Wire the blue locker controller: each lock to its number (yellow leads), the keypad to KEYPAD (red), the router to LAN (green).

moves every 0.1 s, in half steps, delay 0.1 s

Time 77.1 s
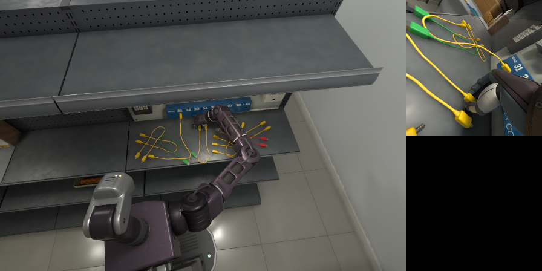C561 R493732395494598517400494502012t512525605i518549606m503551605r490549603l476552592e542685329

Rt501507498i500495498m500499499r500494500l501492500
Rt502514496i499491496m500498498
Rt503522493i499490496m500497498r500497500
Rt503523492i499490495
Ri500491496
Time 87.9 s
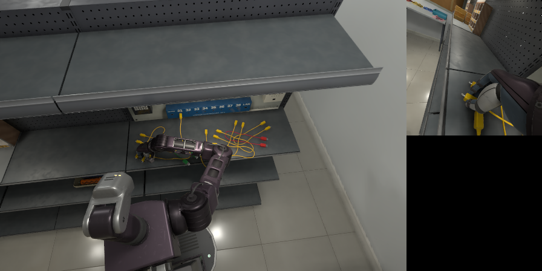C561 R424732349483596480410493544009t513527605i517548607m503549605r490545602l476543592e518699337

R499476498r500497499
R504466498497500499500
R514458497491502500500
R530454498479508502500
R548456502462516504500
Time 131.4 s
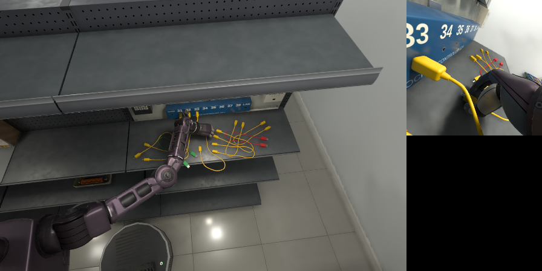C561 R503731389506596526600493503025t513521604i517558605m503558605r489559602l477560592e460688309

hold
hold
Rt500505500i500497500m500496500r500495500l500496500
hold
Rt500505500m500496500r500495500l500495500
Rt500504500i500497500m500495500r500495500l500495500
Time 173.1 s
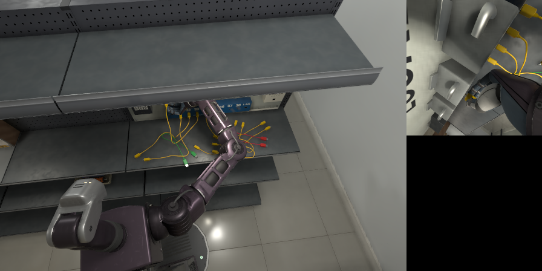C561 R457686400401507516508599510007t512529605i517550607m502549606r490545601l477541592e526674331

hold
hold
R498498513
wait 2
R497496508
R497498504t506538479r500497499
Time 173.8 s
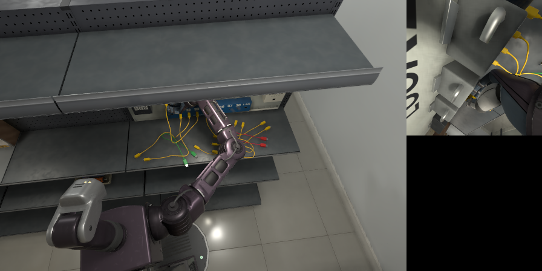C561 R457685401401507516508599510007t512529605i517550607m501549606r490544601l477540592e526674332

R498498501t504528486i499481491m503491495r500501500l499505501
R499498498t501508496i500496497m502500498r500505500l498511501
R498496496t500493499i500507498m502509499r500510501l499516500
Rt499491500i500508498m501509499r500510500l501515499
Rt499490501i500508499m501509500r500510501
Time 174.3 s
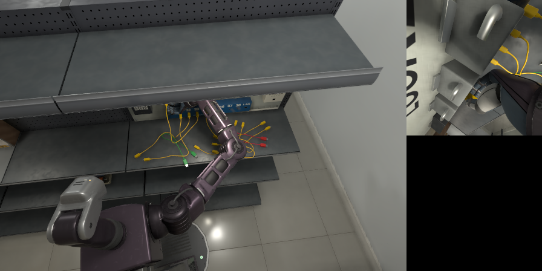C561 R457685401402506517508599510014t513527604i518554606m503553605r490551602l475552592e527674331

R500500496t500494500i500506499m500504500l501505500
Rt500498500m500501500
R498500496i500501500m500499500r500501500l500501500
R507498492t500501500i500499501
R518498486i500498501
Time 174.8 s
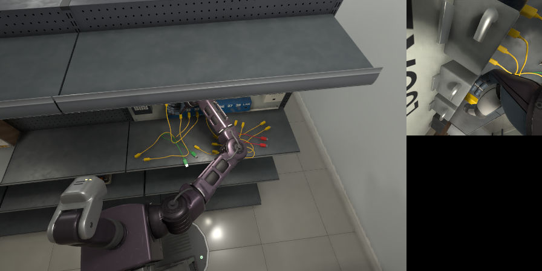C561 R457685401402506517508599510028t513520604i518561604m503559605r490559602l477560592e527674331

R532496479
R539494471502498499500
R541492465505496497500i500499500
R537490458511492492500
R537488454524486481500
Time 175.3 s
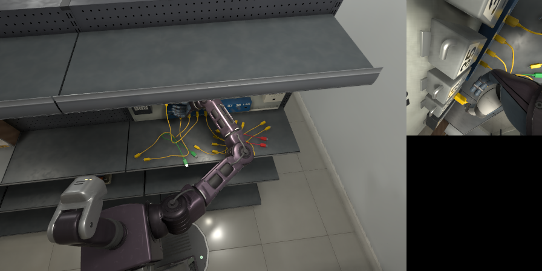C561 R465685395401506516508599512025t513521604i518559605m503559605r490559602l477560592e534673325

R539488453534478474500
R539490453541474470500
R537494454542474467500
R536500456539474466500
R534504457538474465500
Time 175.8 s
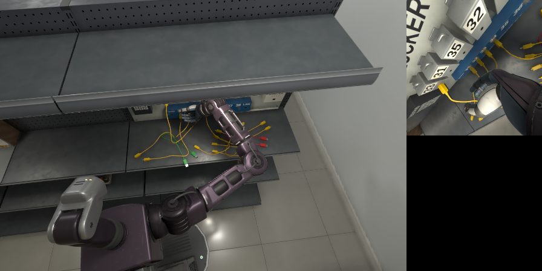C561 R475683384403525504524588542025t513521604i518558605m503559605r490559602l477560592e543667314

R533508460538472465500
R533510460537472463500
R532516461535472464500
R532518461534472462500
R531522464533470463500
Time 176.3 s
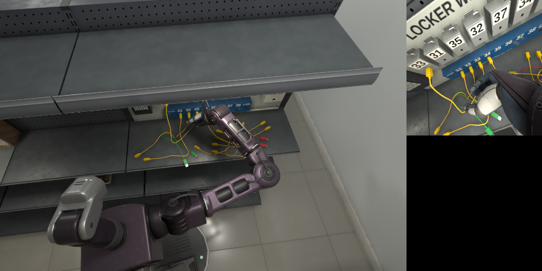C561 R485686374416554495534559574025t513521604i518558605m503559605r490559602l477560592e550661301

R531526464532470461500
R530530466530468462500e514478450
R530532466530468462500
R528536467528468463500
R527540466528466463500
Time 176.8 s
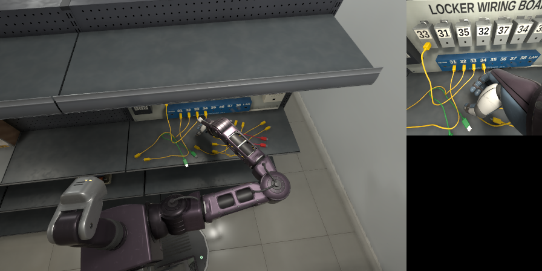C561 R494694365440580495524525594025t513521604i518558605m503559605r490559602l477560592e553654289

R526542468528466463500
R525542471526466464500
R519538476521470471500
R515530481518476477500
R510522488511486486500
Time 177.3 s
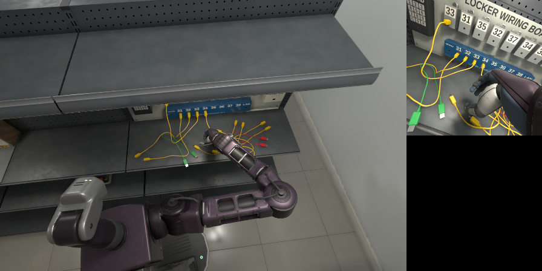C561 R503706357469595503497496600025t513521604i518558605m503559605r490559602l477560592e554648278

R505514493
R501506497501498497500
hold
hold
hold
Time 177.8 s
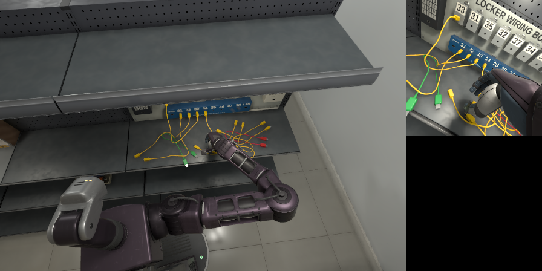C561 R505708356474596505492493599025t513521604i518558605m503559605r490559602l477560592e554648278

hold
R496500502
hold
R496500502
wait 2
B500503500
B502511500
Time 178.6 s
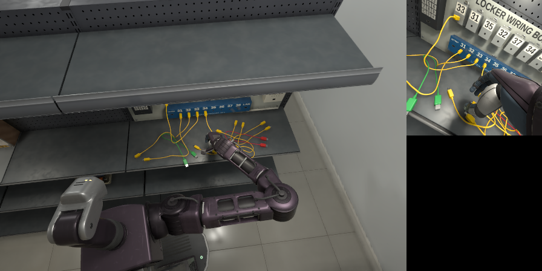C561 R504708356474596505492493599025t513521604i518558605m503559605r490559602l477560592e554648278

B504523500
B506535500
B507546500
B509554500
B510561501
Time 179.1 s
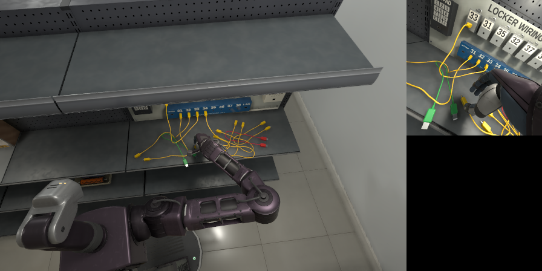C561 R488708354474596505492493599025t513521604i518558605m503559605r490559602l477560592e540648276

B511564501
B511565500
B511564500
B510561500
B509556500
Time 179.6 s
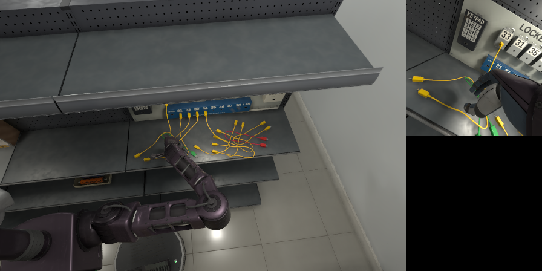C561 R453708350474596505492493599025t513521604i518558605m503559605r490559602l477560592e506648272

B508548500
B506539501
B504527501
B502516500
hold
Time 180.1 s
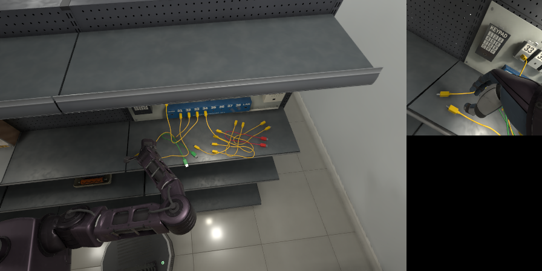C561 R431708348474597505492493599025t513521604i518558605m503559605r490559602l477560592e483648270

hold
hold
hold
hold
R494506501498498501500
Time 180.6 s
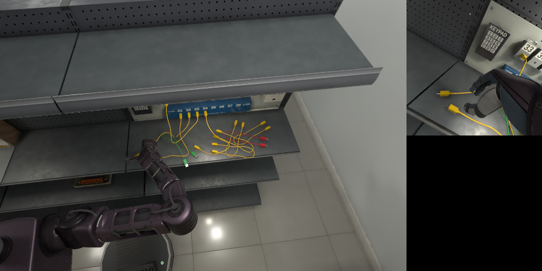C561 R432708348474596505492493599025t513521604i518558605m503559605r490559602l477560592e481648269

R499518503497496504500
R504536503497492506500
R506548503498492505500
R505548502
R502540499503500496500
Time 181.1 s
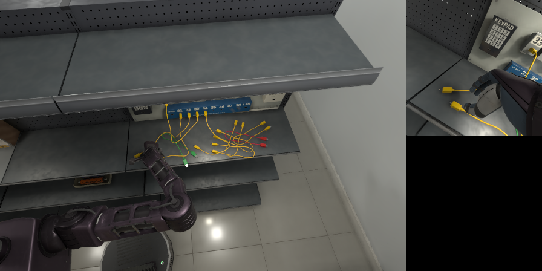C561 R433716348470595502487494599025t513521604i518558605m503559605r490559602l477560592e481649272

R497528499503500494500
R496520500
R497512499501502497500
R497508499
R496504500
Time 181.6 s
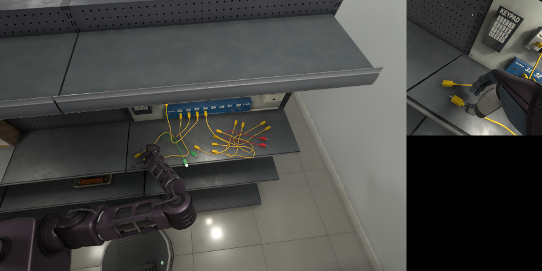C561 R433722348473596504488493599025t513521604i518558605m503559605r490559602l477560592e481652274

hold
hold
R497500499
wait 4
R489512501
R482522500
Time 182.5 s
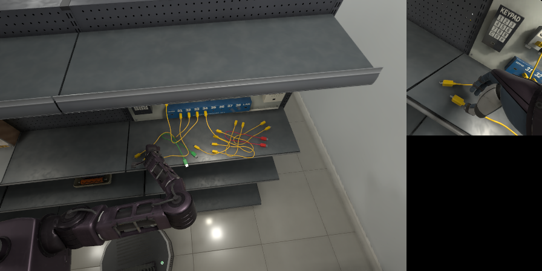C561 R433722348473596504488493599025t513521604i518558605m503559605r490559602l477560592e481652274

R478528500
R479528499
R481526499
R484524499502502499500
R487520500
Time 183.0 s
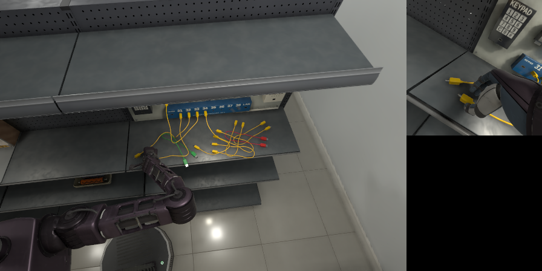C561 R428730348473596504488493599025t513521604i518558605m503559605r490559602l477560592e481657279

R491516500
R494510501
R497506499
R497502499
hold
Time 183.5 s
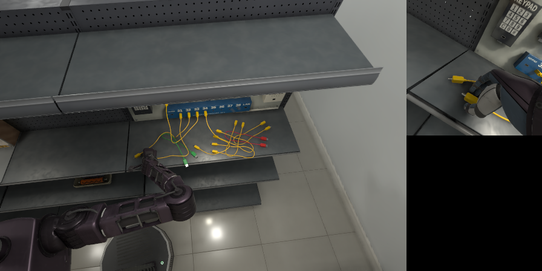C561 R427732348474596505489492599025t513521604i518558605m503559605r490559602l477560592e481659280

hold
Rt500503500i500495500m500495500r500495500l500495500
hold
R497502499497500499500t500503500i500495500m500495500r500495500l500495500
Rt500503500i500495500m500495500r500495500l500495500
Rt500503500i500495500m500495500r500495500l500495500
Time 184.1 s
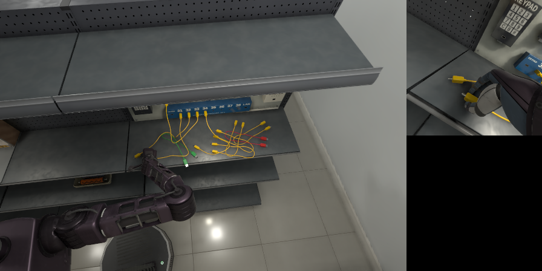C561 R427732348474596504489493599017t513524604i518553605m503553605r490555602l477555592e481659280

Ri500495500m500495500r500495500l500495500
Rt500503500i500494500m500495500r500495500l500495500
Rt500501500i500498500m500499500r500492500l500495500
Rt500508498i500496498m500499499r500494500
Rt501515495i499493496m500497498r500497501
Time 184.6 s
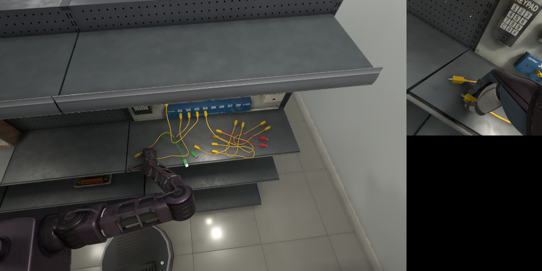C561 R427732348474596504489493599011t513525604i518548606m503549606r490546602l477547592e481659280

Rt502519494i499491496m500496498r499501501
Rt502517494r499500500
Rt501517494i499489496m501494498r500499500l500498500
hold
hold
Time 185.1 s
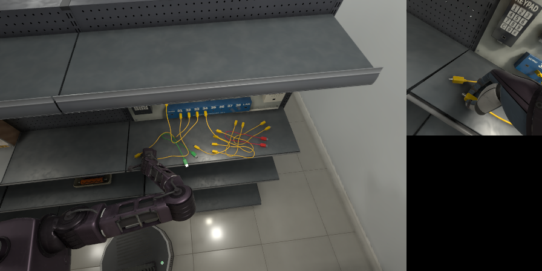C561 R427732348474596504489493599009t513527604i517549605m503549605r489545602l477545592e481659280

Rr500499500
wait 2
R499500498t501518493i500487495m500494497
R499494498t501519493
R499484498
R498472501t500513496i500490497m500495498
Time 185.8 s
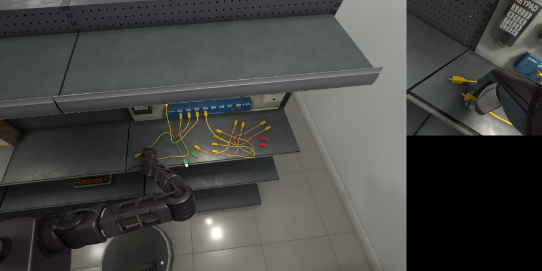C561 R427731348474596503489493599009t513527604i517549605m504549605r489545603l477544592e481658280

R496462502
R496452505498502501500
R497440511494506501500i499491497
R497428520488510499500
R494422528488508499500
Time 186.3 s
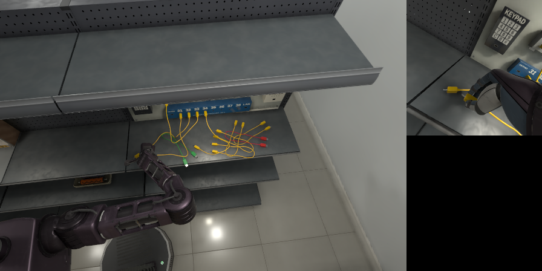C561 R427717350474597501493497600009t513527604i517548606m503549605r489545603l477544592e481655277

R493422531488502499500
R492438524496496500500
R495454516500492500500
R495474507504492500500
R496484502
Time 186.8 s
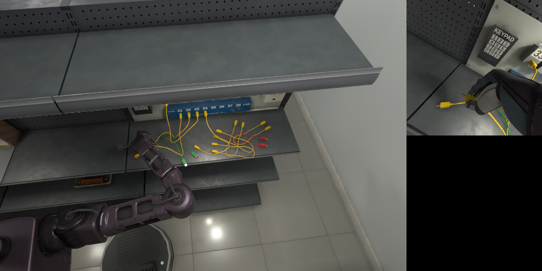C561 R426703356474597497490501599009t513527604i517548606m503549605r489545603l477544592e481655280

R496492500502498499500
R497496499500498500500
hold
R498500501
hold
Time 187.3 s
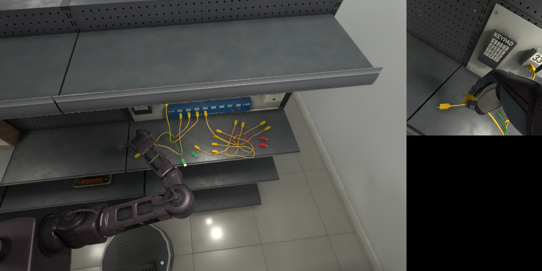C561 R426702356474597497488500599009t513527604i517548606m503549605r489545603l477544592e481655280

B500498500
B499492500
B497482500
B495473500
B494465500
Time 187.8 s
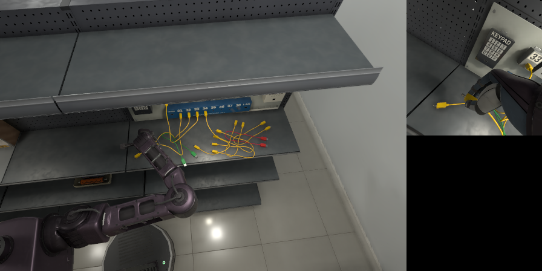C561 R430702356475597497489500599009t513527604i517548606m503549605r489545603l477544592e484655280

B493458500
B493452500
B492448500
B492445500
B491444500
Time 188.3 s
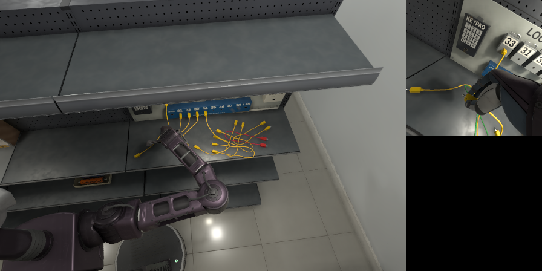C561 R459702360474597497489500599009t513527604i517548606m503549605r489545603l477544592e513655284

Rm500496498r500498499 B491444500
B491446500
B492450500
B493455500
B494460500
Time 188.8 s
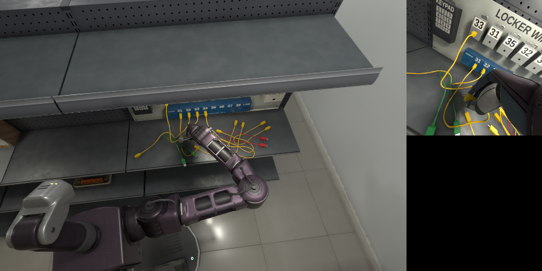C561 R484702363474597497489500599009t513527604i517548606m503548605r489544602l477544592e536655287

B495468500
B496477500
B498486500
hold
hold
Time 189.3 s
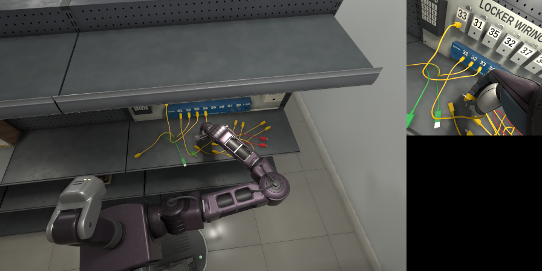C561 R498702365474597497489500599009t513527604i517548606m503548605r489544602l477544592e552655289

hold
hold
hold
hold
hold
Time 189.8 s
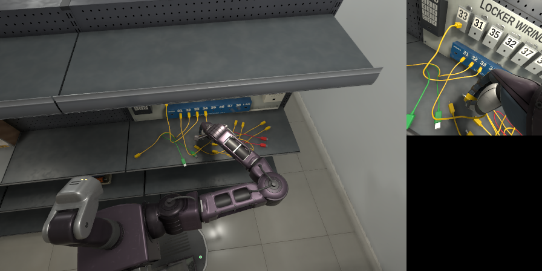C561 R497702365474597497489500599009t513527604i517548606m503548605r489544602l477544592e551655289

hold
hold
R496500500
R493500499 B500497500
R487500498 B499495500
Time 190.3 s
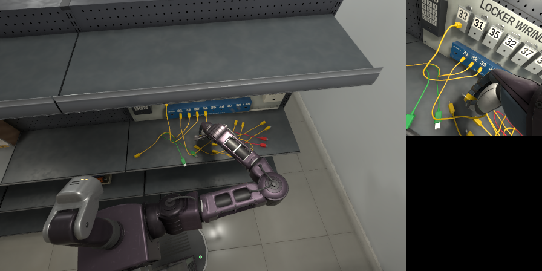C561 R497702365474597497489500599009t513527604i517548606m503548605r489544602l477544592e552655289

R483500498 B498492500
R478500498 B498490500
R471498497 B498487500
R469500496 B498486500
R465500498 B497485500
